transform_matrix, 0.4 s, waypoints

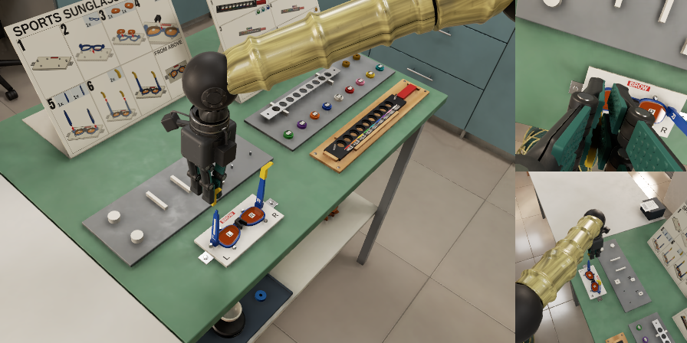R 761 -233 141, 1 -1 -100, -22 -98 0, 7. Camera 446 314 802, 27 -67 -70, -88 -46 10
matrix: 0.976 -0.220 0.009 0.761 -0.220 -0.976 -0.006 -0.233 0.010 0.004 -1.000 0.141; gripper: 0.007

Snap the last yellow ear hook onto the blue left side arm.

matrix: 0.975 -0.220 0.009 0.749 -0.220 -0.976 -0.006 -0.230 0.010 0.004 -1.000 0.135; gripper: 0.000
